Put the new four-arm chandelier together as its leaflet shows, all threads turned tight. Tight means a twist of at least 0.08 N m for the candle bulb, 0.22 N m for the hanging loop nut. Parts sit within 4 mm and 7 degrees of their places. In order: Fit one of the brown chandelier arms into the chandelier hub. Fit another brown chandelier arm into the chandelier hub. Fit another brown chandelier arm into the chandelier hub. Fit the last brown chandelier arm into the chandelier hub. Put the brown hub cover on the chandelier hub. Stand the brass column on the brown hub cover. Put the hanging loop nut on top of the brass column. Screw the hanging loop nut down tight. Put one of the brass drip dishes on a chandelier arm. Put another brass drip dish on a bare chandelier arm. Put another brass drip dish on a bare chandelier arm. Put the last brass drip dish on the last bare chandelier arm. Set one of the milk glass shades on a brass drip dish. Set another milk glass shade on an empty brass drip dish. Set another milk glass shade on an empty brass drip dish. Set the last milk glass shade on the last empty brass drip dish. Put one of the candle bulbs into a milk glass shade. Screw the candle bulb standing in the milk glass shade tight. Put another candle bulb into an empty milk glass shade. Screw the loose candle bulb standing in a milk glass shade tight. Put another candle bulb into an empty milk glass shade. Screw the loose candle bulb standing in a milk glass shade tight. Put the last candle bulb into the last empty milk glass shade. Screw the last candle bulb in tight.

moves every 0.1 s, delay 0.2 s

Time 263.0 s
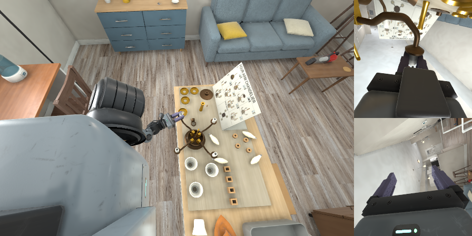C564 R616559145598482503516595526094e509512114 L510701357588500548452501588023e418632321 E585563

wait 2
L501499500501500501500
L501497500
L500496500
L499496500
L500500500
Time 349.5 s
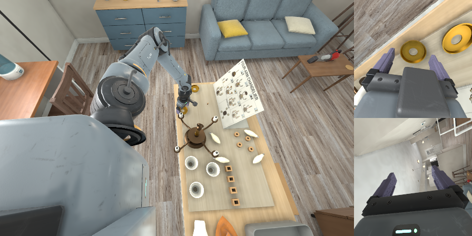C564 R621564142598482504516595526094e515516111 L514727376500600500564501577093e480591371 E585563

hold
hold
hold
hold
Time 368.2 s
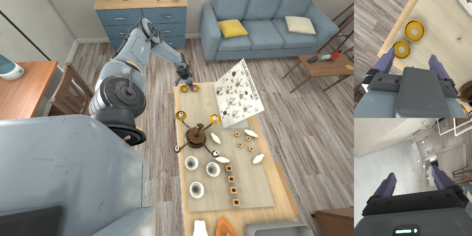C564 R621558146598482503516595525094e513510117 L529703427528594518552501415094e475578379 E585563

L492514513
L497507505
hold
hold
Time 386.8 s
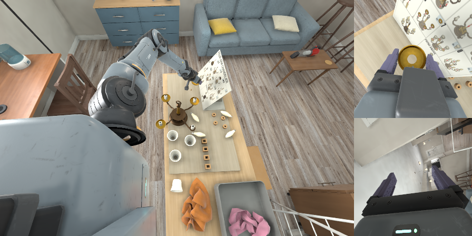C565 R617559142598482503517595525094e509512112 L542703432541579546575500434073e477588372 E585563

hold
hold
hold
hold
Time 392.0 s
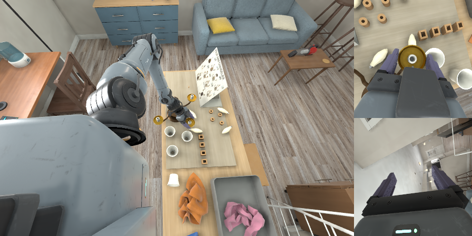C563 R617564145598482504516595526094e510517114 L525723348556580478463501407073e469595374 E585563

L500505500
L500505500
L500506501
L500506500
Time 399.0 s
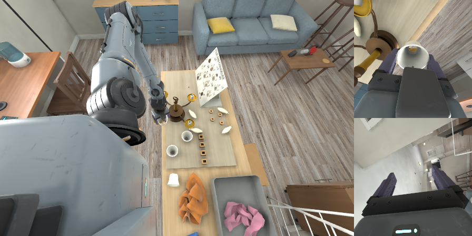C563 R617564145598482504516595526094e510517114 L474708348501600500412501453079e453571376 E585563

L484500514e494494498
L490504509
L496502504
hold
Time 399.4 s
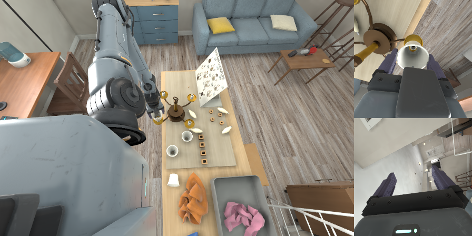C563 R617564145598482504516595526094e510517114 L466705355501600500408501460079e447564375 E585563

L500500500
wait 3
L500502500
L500505500
L500506499
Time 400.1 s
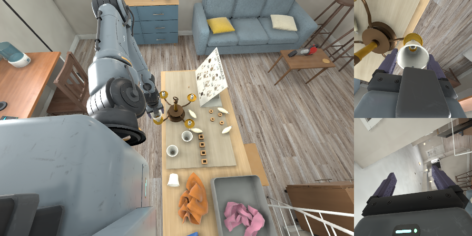C563 R617564145598482504516595526094e510517114 L465706356501600500408501460079e447564375 E585563

L500505499
L500505500
L500505501
L500505500
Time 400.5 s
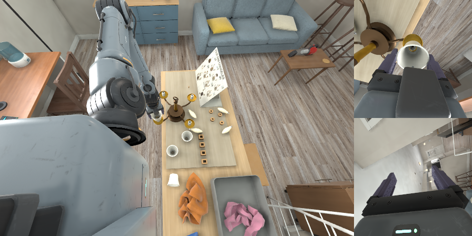C563 R617564145598482504516595526094e510517114 L465708356501600500408501460079e449566375 E585563

L500505500
L500505500
L500505500
L501506500
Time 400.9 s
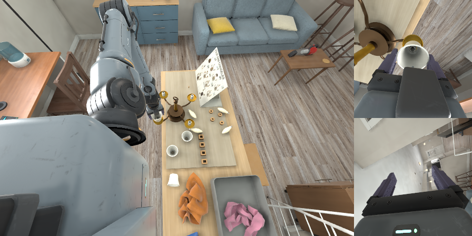C563 R617564145598482504516595526094e510517114 L465710356501600500408501460079e450568375 E585563

L501506500
L500505500
L500505500
L500505500
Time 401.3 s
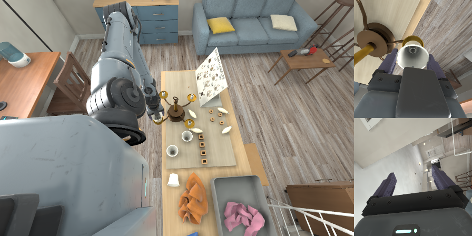C563 R617564145598482504516595526094e510517114 L465713356501600500408501460079e452571376 E585563

L500505500
L500505500
L500505500
L500504500
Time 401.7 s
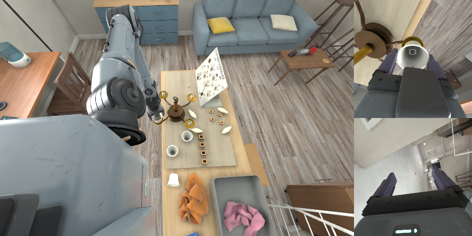C563 R617564145598482504516595526094e510517114 L465715356501600500408501460079e453573376 E585563

hold
hold
L500500500500501500515
hold
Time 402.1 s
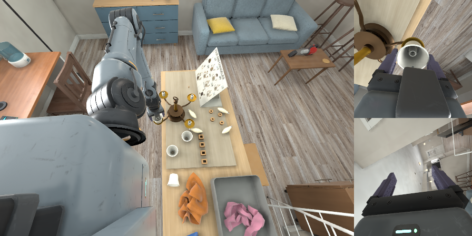C563 R617564145598482504516595526094e510517114 L465717356501600500408501460079e455575376 E585563

L500500500500500500500
hold
hold
hold
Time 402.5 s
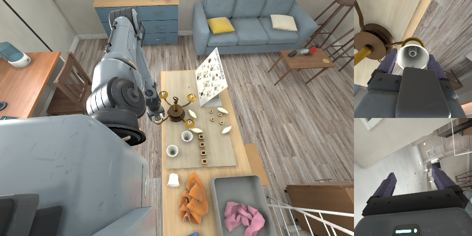C563 R617564145598482504516595526094e510517114 L465717356501600500408501461088e455575376 E585563

L500499500
L500487500
L501472500
L513466494500499500500
L529468484500498500500
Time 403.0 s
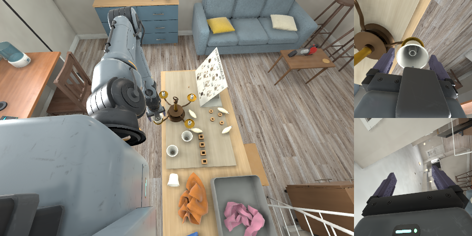C563 R617564145598482504516595526094e510517114 L465715355501600500408501461094e453572376 E585563

L544487476500496500500
L552508473500494500500
L556519470499493500500
L556521470499492501500
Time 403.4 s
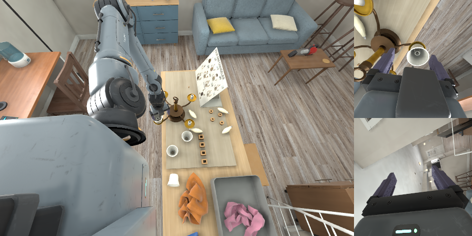C563 R617564145598482504516595526094e510517114 L476703350501600501410501457094e450567375 E585563

L553521472500493501500
L550520474500494500500
L543519478500496500500e541530490
L536518481
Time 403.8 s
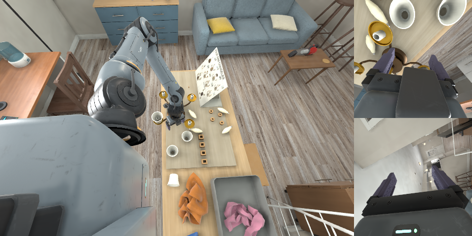C563 R617564145598482504516595526094e510517114 L501712337500600500415500448094e468585376 E585563

L527518486
L516519490
L509513495
hold
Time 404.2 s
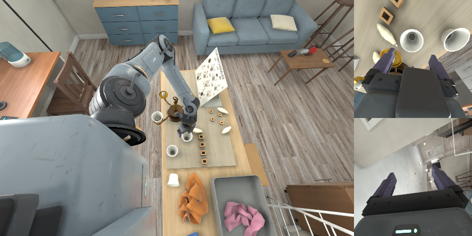C563 R617564145598482504516595526094e510517114 L517720329500600500417500445094e483597371 E585563

hold
L499500500
hold
hold
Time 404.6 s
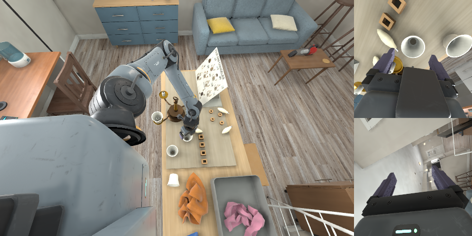C563 R617564145598482504516595526094e510517114 L519724328500600500417500445094e486600369 E585563

L500513501
L500525501500499500500
L500529499
L500527500
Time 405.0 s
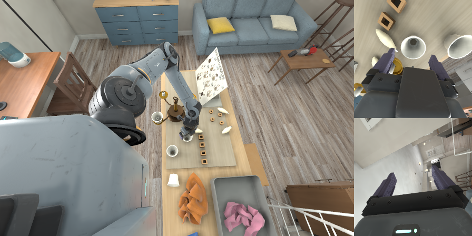C563 R617564145598482504516595526094e510517114 L519728328500600500417500444094e486601369 E585563

L500522500
L499517500
L500509500
hold
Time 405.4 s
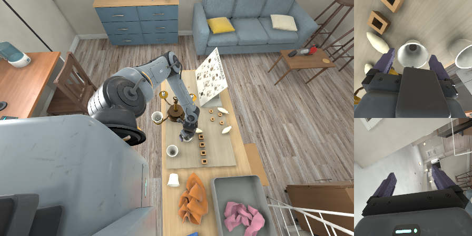C563 R617564145598482504516595526094e510516114 L519739328500600500417500444094e489609365 E585563

hold
hold
L500500500500500500495
hold
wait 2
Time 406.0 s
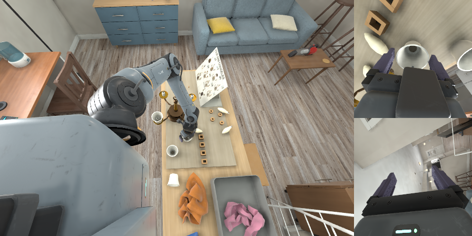C563 R617564145598482504516595526094e510517114 L519740328500600500417500444094e490610364 E585563

L500500500500500500495
hold
L500500500500500500495
hold
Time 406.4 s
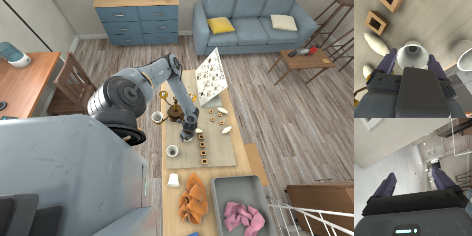C563 R617564145598482504516595526094e510517114 L519740328500600500417500444084e490610364 E585563

L500500500500500500495
hold
L500500500500500500495
hold
L500492500
L500477500
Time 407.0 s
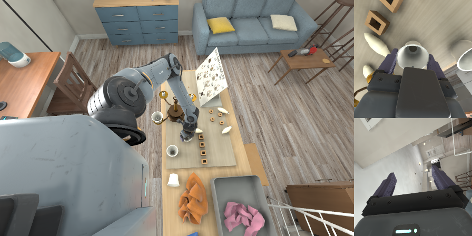C563 R617564145598482504516595526094e510517114 L519740328500600500417500444078e490610364 E585563

L500461501500501500500
L500448501500502500500
L502443507500504500500
L503445519500508501500
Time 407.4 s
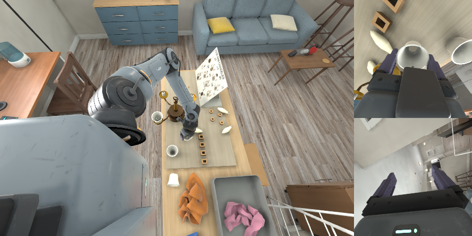C563 R617564145598482504516595526094e510516114 L519731328500600500417500444078e487604367 E585563

L505452533500512501500
L507462545500515500500
L508470553500517500500
L508475555500518500500
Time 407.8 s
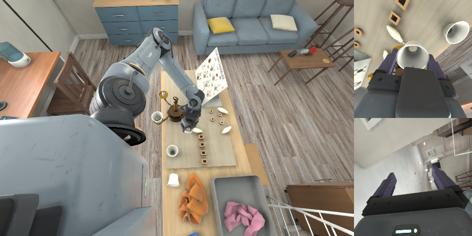C563 R617564145598482504516595526094e510516114 L520707336500600500411500454078e477589374 E585563

L509480557500519500500
L509486559500519500500
L509493560500518500500
L509500561500517500500
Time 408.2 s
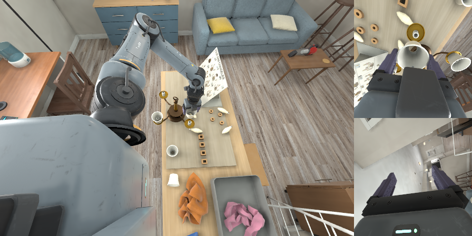C563 R617564145598482504516595526094e510516114 L524696360500600500402500481078e468580376 E585563

L509507558500514500500
L509511553501510500500
L508514547501506500500e521511496
L506515540501503500500e525511496
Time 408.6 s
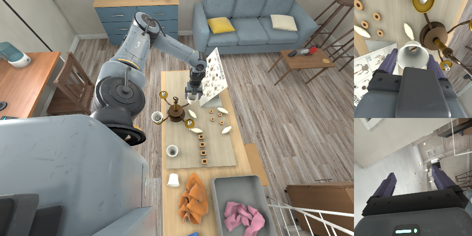C563 R617564145598482504516595526094e510516114 L527695386499600498400500506078e470581376 E585563

L505515532e522513495
L503517521
L501514512
L501507505
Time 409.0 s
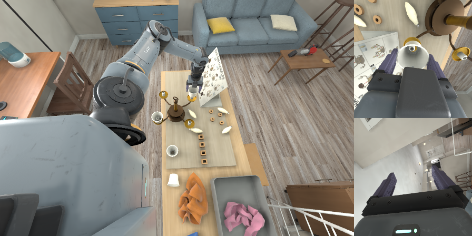C563 R617564145598482504516595526094e510516114 L530702404499600499401499512078e480586374 E585563

hold
hold
hold
L500501500
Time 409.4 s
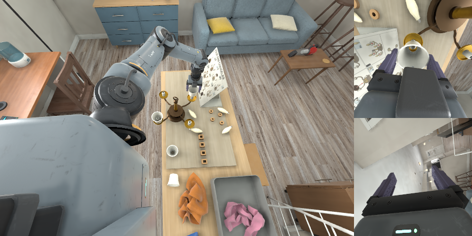C563 R617564145598482504516595526094e510517114 L530706407499600500401499512078e483590373 E585563

L500503500
L500505499499500500500
L500505499
L500505500
L500505500
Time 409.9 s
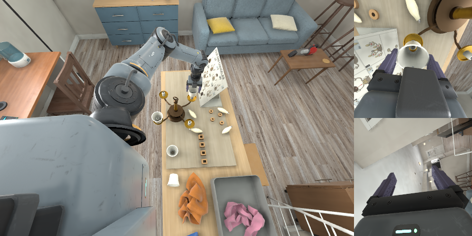C563 R617564145598482504516595526094e510517114 L530707407499600499401499512078e484590373 E585563

L500505500
L500506500
L500506500
L500505500
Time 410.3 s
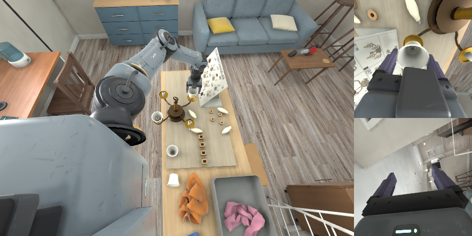C563 R617564145598482504516595526094e510517114 L530709407499600499401499512078e485592372 E585563

L500504501
L500505500
L500506500
L500506500
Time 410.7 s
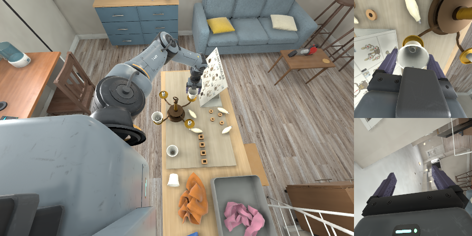C563 R617564145598482504516595526094e510517114 L530712407499600499401500512078e486594371 E585563

L500505500
L500505500
L500505500
L500505500
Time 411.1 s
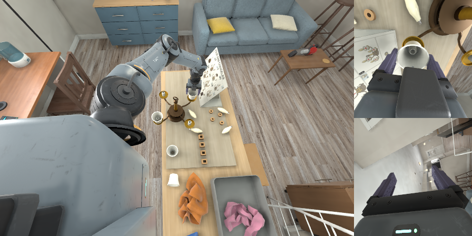C563 R617564145598482504516595526094e510517114 L530714407499600499401500512078e488596370 E585563

L500505500
L500503501
L500501500
L500500500
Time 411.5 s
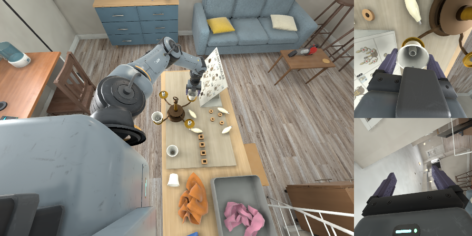C563 R617564145598482504516595526094e510517114 L530717407499600499401499512078e489597369 E585563

hold
L500500500500500500515
hold
hold
hold
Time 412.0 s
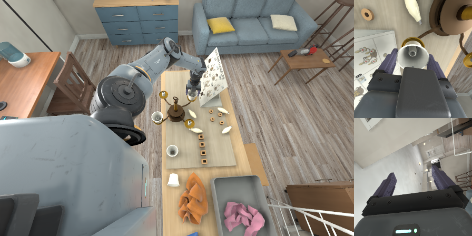C563 R617564145598482504516595526094e510517114 L530717407499600499401499512078e489598369 E585563

hold
L500489500
L500474500
L500463491500502500500
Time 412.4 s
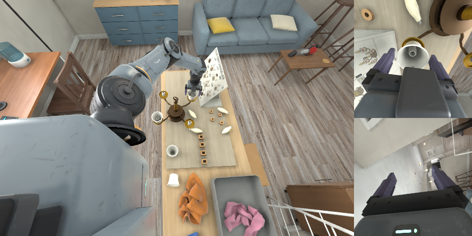C563 R617564145598482504516595526094e510517114 L530717407499600499401499512093e489598369 E585563

L500461474500504500500
L500476457500509500500
L500496445500516500500
L499508439499523500500
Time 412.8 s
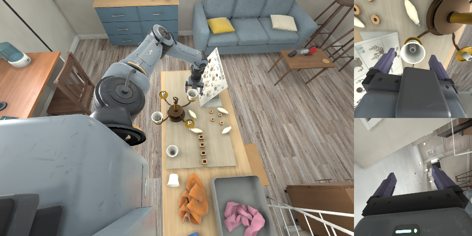C563 R617564145598482504516595526094e510517114 L530703402500600499401500514093e479587374 E585563

L499510441499529500500
L499509444500533500500
L498510444500535500500
L494510446499536500500e509504498
